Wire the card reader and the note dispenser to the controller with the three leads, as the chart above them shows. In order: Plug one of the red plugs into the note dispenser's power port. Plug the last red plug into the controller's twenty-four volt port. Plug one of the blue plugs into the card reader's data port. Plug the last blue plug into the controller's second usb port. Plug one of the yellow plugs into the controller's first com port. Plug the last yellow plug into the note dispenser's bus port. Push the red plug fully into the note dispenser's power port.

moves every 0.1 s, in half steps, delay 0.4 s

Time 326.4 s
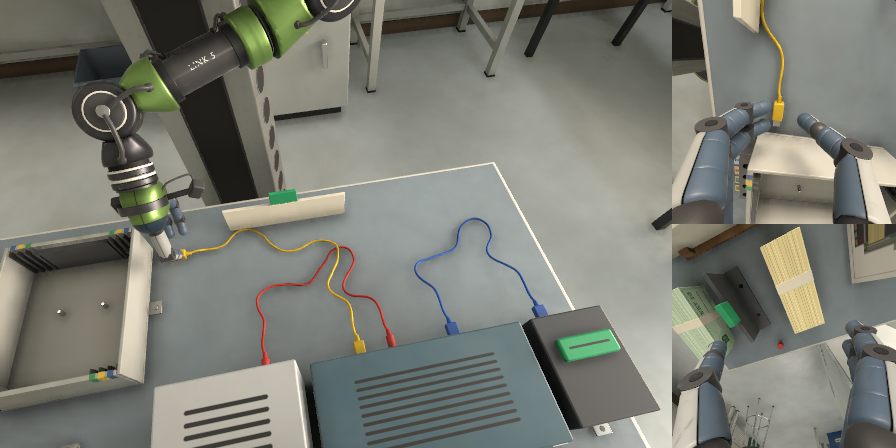C558 R297618275500600500491500400126t500425646i512574647m488574647e336536330 L431644331501600500522500402029t500524646i512478647m488478647e497565392

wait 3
L500510502t500497499i500502499m500503499
L498522502t500493498i500505499m500505499
L496536501502498502500t500497499i500502499m500502499
L496544501t500495499i500504499m500504499
L498542502t500502501i500499501m500499501
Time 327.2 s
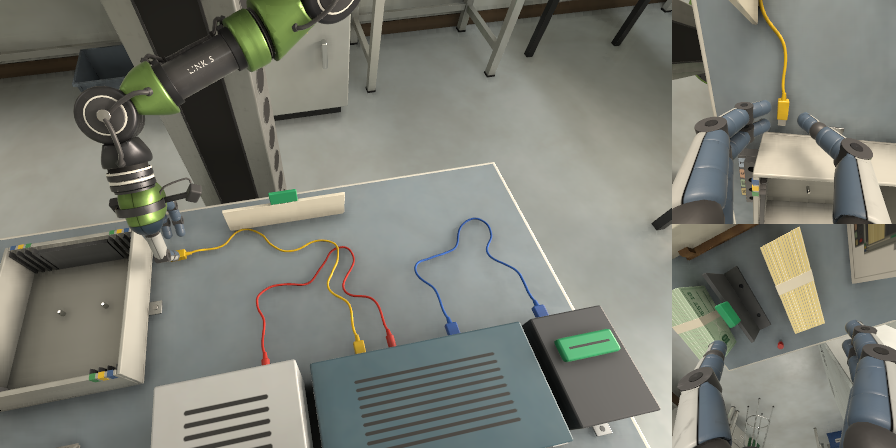C558 R298618275500600500491500400126t500425646i512574647m488574647e336536330 L430645331500600500520500402029t500524646i512478647m488478647e497565392

L500534502
L502520502i500498501m500498501
hold
Lt500501500
hold
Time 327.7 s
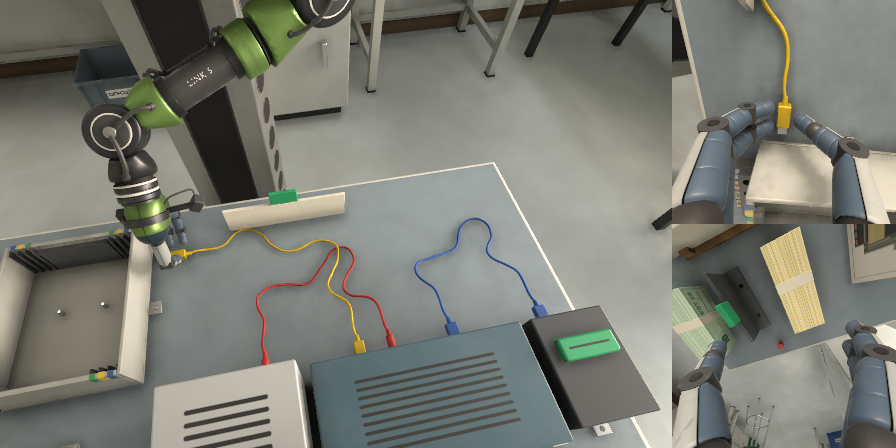C558 R297618275500600500491500400126t500425646i512574647m488574647e336536330 L429654331500600501520501402021t500519645i512481646m488481646e494566390

hold
Lt500502501m500499500
hold
Li500499500
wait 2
Lt500496500i500505500m500505500
hold
Lt500495500i500505500m500505500
Lt500495500i500505500m500506500
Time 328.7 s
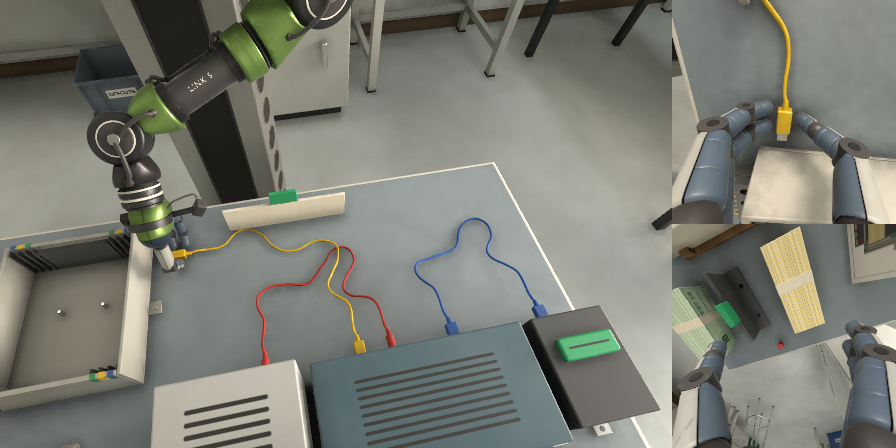C558 R298618276500600500491500400126t500425646i512574647m488574647e336536330 L429655331500600501520501402024t500521645i512479647m488479647e494566390

Lt500495500i500505500m500505500
Lt500498500i500505500m500506500
Lt500497499i500503499m500503499
Lt500490496i500507497m500507497
Lt500484493i500511495m500511495
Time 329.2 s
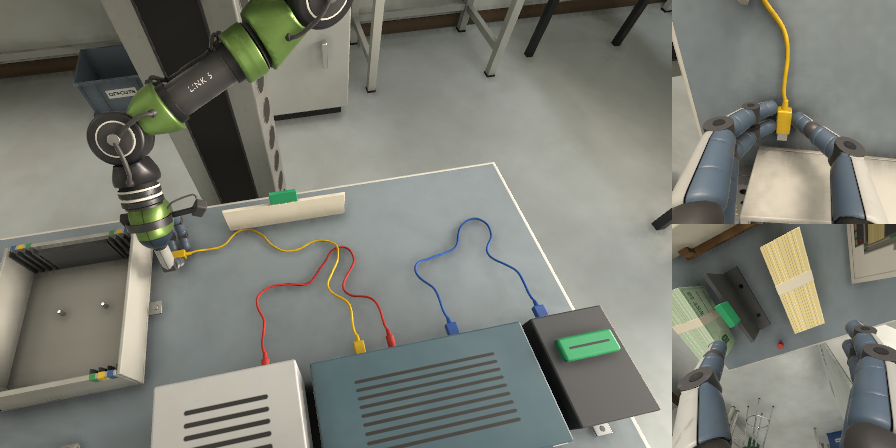C558 R298618275500600500491500400126t500425646i512574647m488574647e336536330 L429655331500600500520500402014t500516646i512485647m488485647e494566390

L502502502t500483493i500511495m500512495
Lt500484493i500512495m500512495
hold
L502492502500494500500
L502478500500484500500
L507456491500470500500
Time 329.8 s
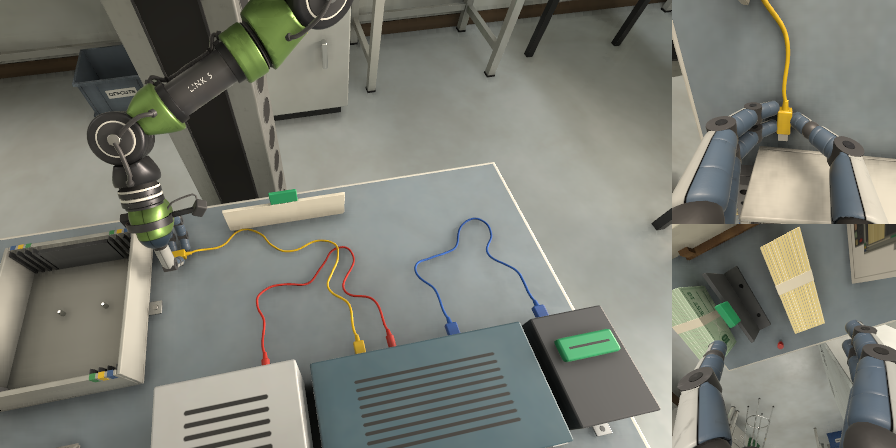C558 R297618275500600500491500400126t500425646i512574647m488574647e336536330 L429655331500600501520501402011t500515645i512487647m488487647e494566390

L517440476500454500500
L529432459500442500500
L537432446500434500500
L545442435502432500500
L550458426502432500500
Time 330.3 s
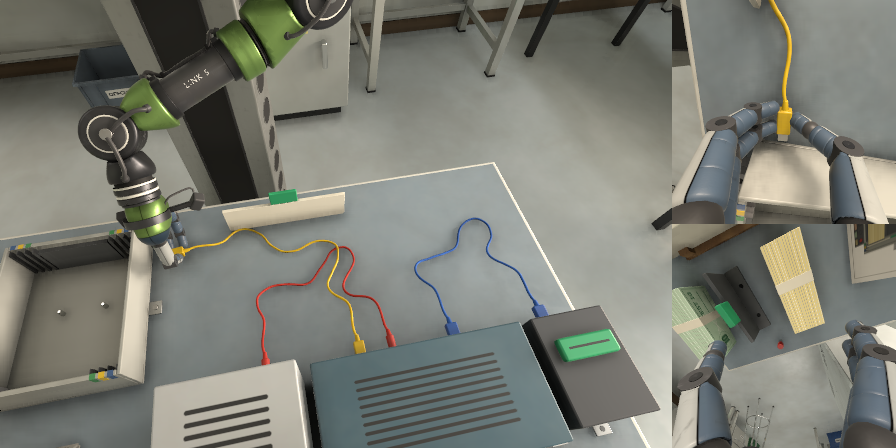C558 R297618275500600500491500400126t500425646i512574647m488574647e336536330 L430649330499600501535501406010t500514645i512487647m488487647e494566390

L555474420502432500500
L557488415500430500500
L557500415500430500500
L557510415500430498500
L555516418500432498500
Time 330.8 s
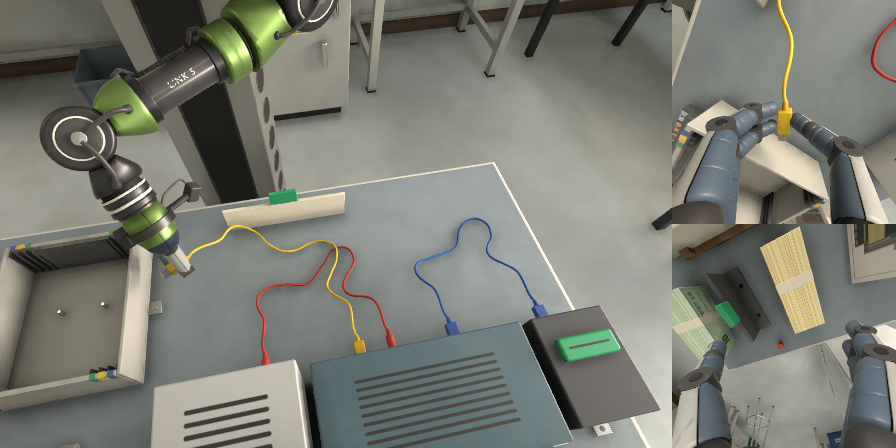C558 R297618275500600500491500400126t500425646i512574647m488574647e336536330 L439638315498600501576503435010t500514645i512487647m488487647e486567388

L551518420500434500500
L544520425500440500500
L534520428500446500500
L524518437500454500500
L517516444498464500500
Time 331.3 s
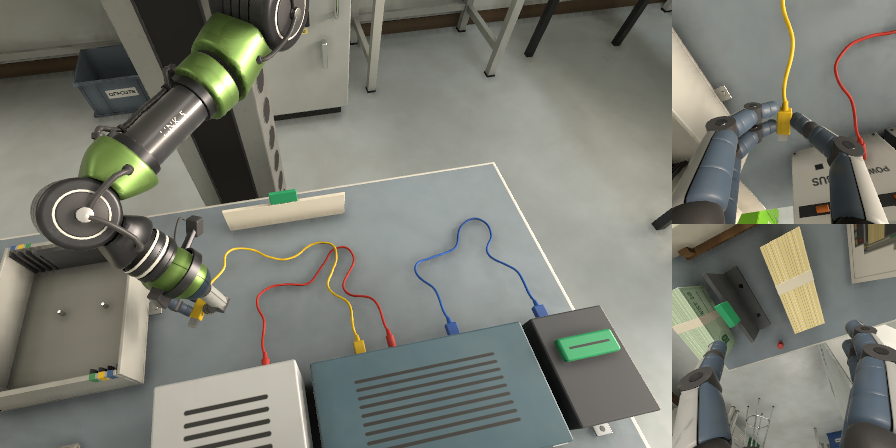C558 R297618275500600500491500400126t500425646i512574647m488574647e336536330 L451640297497600501598503482010t500514645i512487647m488487647e476567374

L513510461498476500500
hold
L505500495500494500500
hold
hold
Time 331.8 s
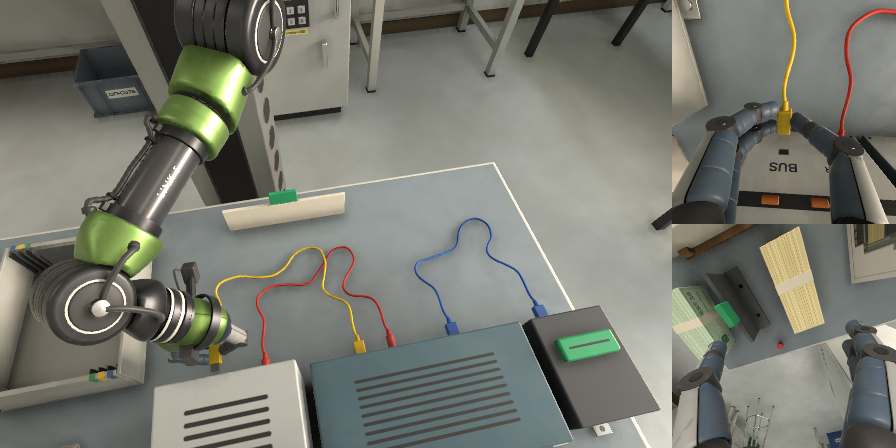C558 R297618275500600500491500400126t500425646i512574647m488574647e336536330 L456644283496600499599504515010t500514645i512487647m488487647e471564358

hold
hold
hold
L502500498500504500500
L503500494500506502500
L503500490500508502500
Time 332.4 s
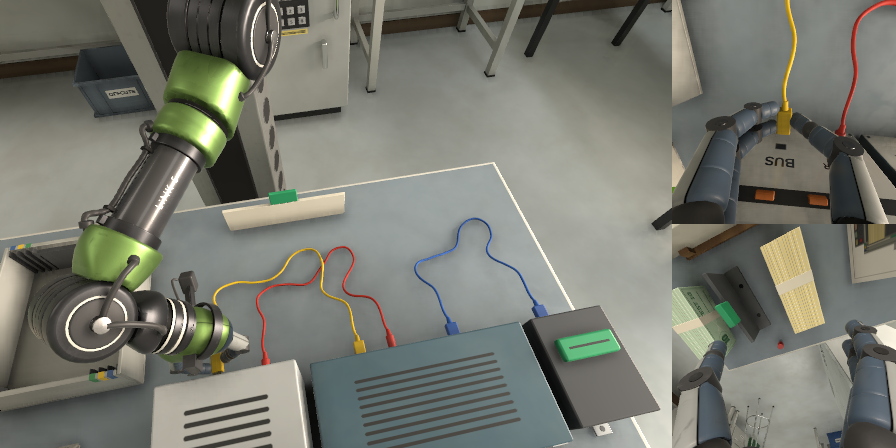C558 R297618275500600500491500400126t500425646i512574647m488574647e336536330 L457644282496600499598504518010t500514645i512487646m488487647e471564357

L504500488
L504500486
L506500485
L506498483
L506498485
L504498484
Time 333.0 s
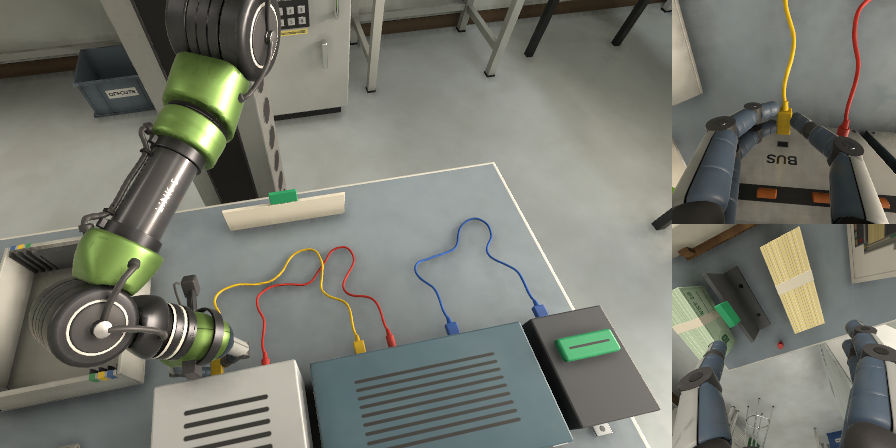C558 R297618275500600500491500400126t500425646i512574647m488574647e336536330 L457645280496600499599504514010t500514645i512487646m488487647e471563356

L504500482
L505498480
L505498478
hold
hold
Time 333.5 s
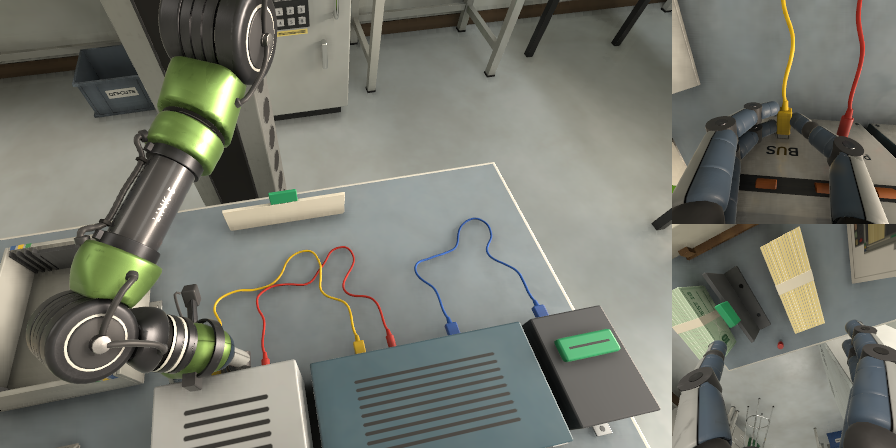C558 R297618276500600500491500400126t500425646i512574647m488574647e336536330 L457645277496600500599504514010t500514645i512486647m488487647e470562353

hold
hold
L504500488500500500500
hold
hold
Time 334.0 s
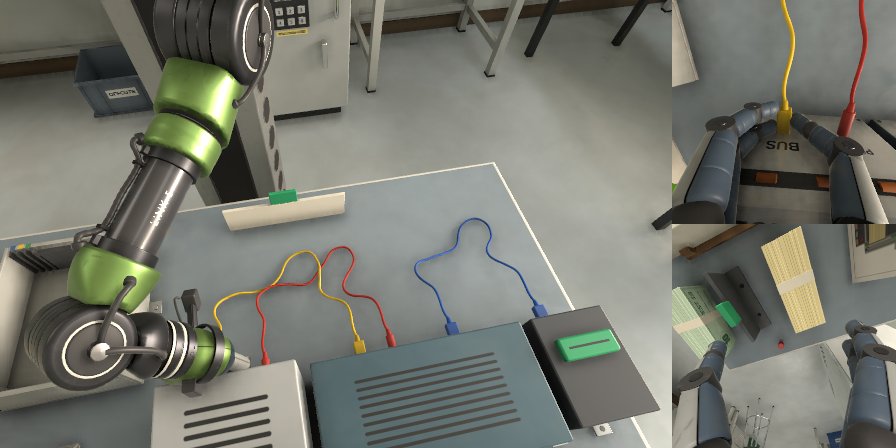C558 R297617276500600500491500400126t500425646i512574647m488574647e336536330 L458645275496600499599504514010t500514645i512486647m488487647e470562351

L503500492
L502498498
L500500502
L499500506
hold
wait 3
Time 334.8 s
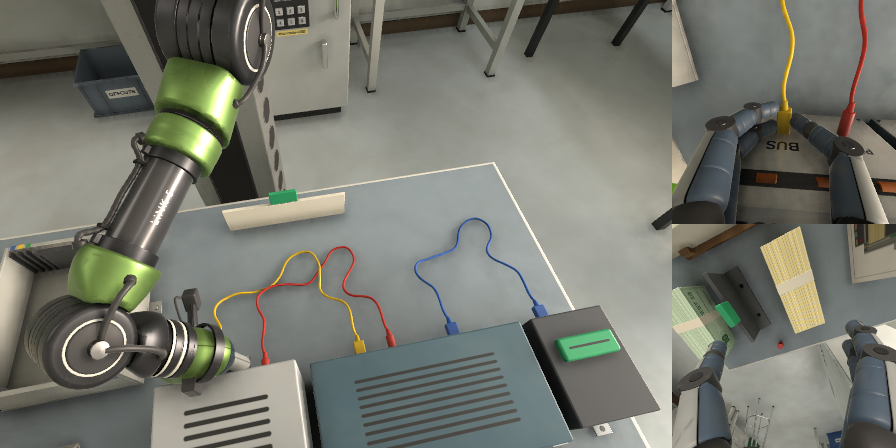C558 R298618275500600500491500400126t500425646i512574647m488574647e336536330 L458645276496600499599504514010t500514645i512486647m488487647e470562352

hold
L501500504t500488495i500510496m500509496
Lt500496499i500503499m500503499
Lt500501500i500499500m500499500
Lt500502500i500498500m500498500
